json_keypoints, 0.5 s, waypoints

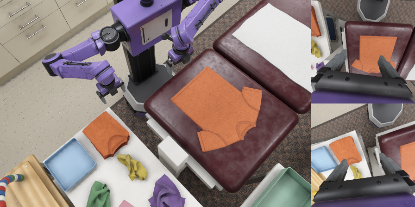R 326 -390 1049, 0 0 -100, 0 100 0, 94. L 418 -79 1123, 0 0 -100, 0 100 0, 94. Base. Camera 844 -471 2024, -34 20 -92, 58 81 -4
{"right": {"points": [326.5, -389.4, 1169.1, 326.4, -446.6, 1049.3, 326.3, -332.6, 1049.0]}, "left": {"points": [417.7, -78.6, 1243.4, 417.4, -21.9, 1123.2, 417.6, -135.9, 1123.5]}, "base": [0.0, 0.0, 0.000]}

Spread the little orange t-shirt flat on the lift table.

{"right": {"points": [324.8, -391.9, 1169.1, 325.0, -448.9, 1049.1, 324.9, -334.9, 1049.1]}, "left": {"points": [416.2, -81.1, 1243.4, 416.1, -24.1, 1123.4, 416.2, -138.1, 1123.5]}, "base": [43.3, -0.1, 0.000]}
